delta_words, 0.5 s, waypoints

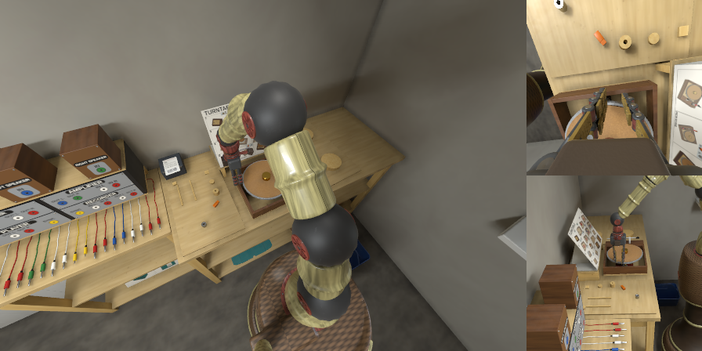R -127 764 547, 2 100 0, -35 1 94, 31. Base. Camera 900, 0 80 59, 100 0 0

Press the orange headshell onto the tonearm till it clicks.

R left 90 down 29 near 65 tipnear 1 ccw 33 tipleft 1 B500500500
